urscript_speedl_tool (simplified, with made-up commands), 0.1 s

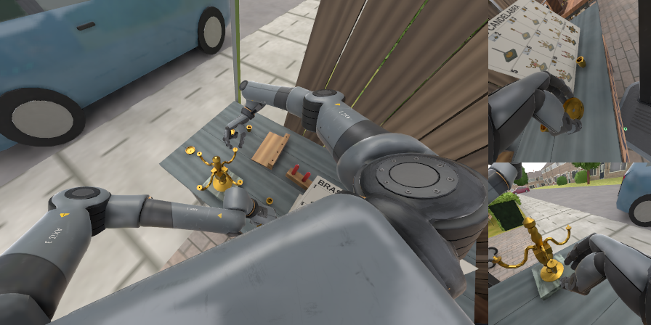R -39 588 442, 4 71 -71, -100 0 -5, 26, tips 16 26 124, 25 68 125, 6 68 125, -13 40 67. L 75 680 123, 0 100 0, -99 0 14, 44, tips 17 -16 124, 26 -76 124, 6 -76 124, -13 -42 57. Base. Head -23 59. Camera 750, 0 86 51, 100 0 0

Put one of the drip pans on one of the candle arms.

right: speedl(in_tool([0.000, 0.000, 0.000, 0.00, 0.00, 0.00]), a=5)
right: rq_move(186)
right: set_thumb([0.000, 0.000, 0.000])
right: set_index([0.000, 0.000, 0.000])
right: set_middle([0.000, 0.000, 0.000])
right: set_ring([0.000, 0.000, 0.000])
left: speedl(in_tool([-0.067, 0.100, -0.196, -0.01, -0.02, 0.09]), a=5)
left: rq_move(177)
left: set_thumb([0.000, 0.000, 0.000])
left: set_index([0.000, 0.000, 0.000])
left: set_middle([0.000, 0.000, 0.000])
left: set_ring([0.000, 0.000, 0.000])
set_base([0.000, 0.000, 0.00])
set_head([0.00, 0.00])
